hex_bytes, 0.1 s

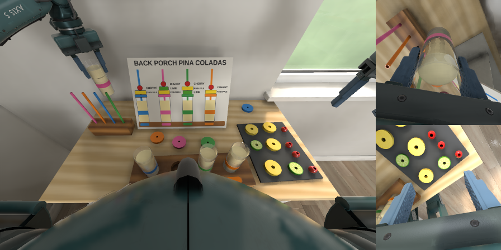R 413 202 230, 0 100 0, 90 0 -43, 72. L -341 228 452, 0 100 -1, 70 1 71, 52. Base. Head 0 50. Camera 472, 0 77 64, 100 0 0

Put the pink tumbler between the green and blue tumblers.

80080080080080080059771B855799800800800992800800800800800
